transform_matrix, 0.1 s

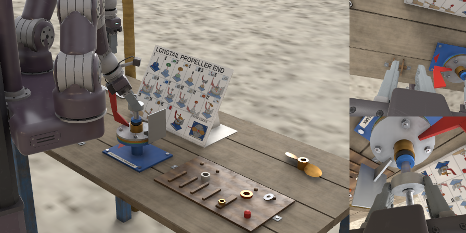R 374 152 192, 48 -13 -87, 26 97 1, 53. L 401 414 307, 0 0 -100, 26 -96 0, 30. Base. Camera -368 -1420 945, 45 79 -42, 87 -50 0
right matrix: -0.836 0.261 0.484 0.374 0.228 0.965 -0.126 0.152 -0.500 0.005 -0.866 0.192; gripper: 0.053
left matrix: 0.965 0.262 0.001 0.401 0.262 -0.965 0.000 0.414 0.001 0.000 -1.000 0.307; gripper: 0.030
base: 0.000 0.000 0.000

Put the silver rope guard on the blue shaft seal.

right matrix: -0.835 0.260 0.485 0.375 0.228 0.966 -0.125 0.153 -0.500 0.006 -0.866 0.170; gripper: 0.043
left matrix: 0.965 0.262 0.002 0.401 0.262 -0.965 0.000 0.414 0.002 0.000 -1.000 0.307
